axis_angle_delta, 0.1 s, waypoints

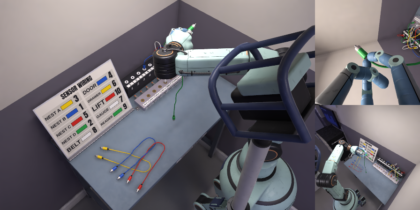R 402 9 586, 39 -88 -26, 49 44 -75, 14, tips 0 28 102, 9 3 143, -7 3 143. Base. Camera -89 673 1240, 41 -43 -80, -72 -70 0

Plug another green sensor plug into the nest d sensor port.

position: 0.5 -0.2 -8.5; rotation: 0.69 -0.64 -0.34 19.9; gripper: 0.0; thumb: 0.0 0.0 0.0; index: -1.1 0.0 -0.5; middle: 1.1 -0.1 -0.6
base: 0.0 0.0 0.0
